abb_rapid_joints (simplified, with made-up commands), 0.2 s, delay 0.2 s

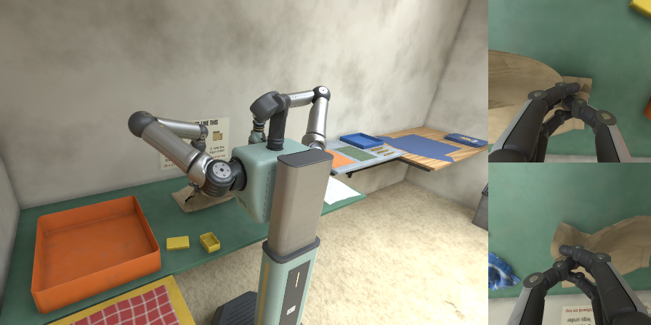R joints 146 39 -118 129 -71 38 86, 398 -177 267, 1 0 -100, 0 100 0, 0, tips 0 0 141, 23 -6 141, 0 15 149, -23 -6 141. L joints 122 36 -115 128 -71 17 87, 419 158 137, 0 1 -100, 2 100 1, 0, tips 0 0 141, 23 6 141, 0 -16 149, -23 5 142. Torso joints 667. Base. Camera -659 634 830, 75 -52 -42, -55 -84 7
T_ROB_R: MoveAbsJ [145.9,39.1,-117.6,128.8,-71.4,38.2,85.9], v10, fine, tool0;
T_ROB_R: g_MoveTo 0.0;
T_ROB_R: Set_thumb [0.0,0.1,141.3];
T_ROB_R: Set_index [23.0,-6.0,141.3];
T_ROB_R: Set_middle [0.0,15.0,149.0];
T_ROB_R: Set_ring [-23.0,-5.7,140.9];
T_ROB_L: MoveAbsJ [122.0,36.1,-115.4,127.5,-70.6,16.7,87.4], v10, fine, tool0;
T_ROB_L: g_MoveTo 0.0;
T_ROB_L: Set_thumb [0.0,0.5,141.2];
T_ROB_L: Set_index [23.0,5.9,140.9];
T_ROB_L: Set_middle [0.0,-15.7,149.3];
T_ROB_L: Set_ring [-23.0,5.4,141.6];
Set_torso [666.7];
Set_base [0.0,0.0,0.0];

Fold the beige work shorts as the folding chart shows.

T_ROB_R: MoveAbsJ [145.9,39.2,-117.7,128.8,-71.5,38.3,85.8], v10, fine, tool0;
T_ROB_R: Set_thumb [0.0,14.4,132.3];
T_ROB_R: Set_index [23.0,-6.2,141.1];
T_ROB_R: Set_middle [0.0,-8.1,139.9];
T_ROB_R: Set_ring [-23.0,-6.0,140.7];
T_ROB_L: MoveAbsJ [122.0,36.1,-115.4,127.5,-70.6,16.8,87.4], v10, fine, tool0;
T_ROB_L: Set_thumb [0.0,-13.4,132.6];
T_ROB_L: Set_index [23.0,5.8,140.8];
T_ROB_L: Set_middle [0.0,7.8,140.0];
T_ROB_L: Set_ring [-23.0,5.7,141.4];
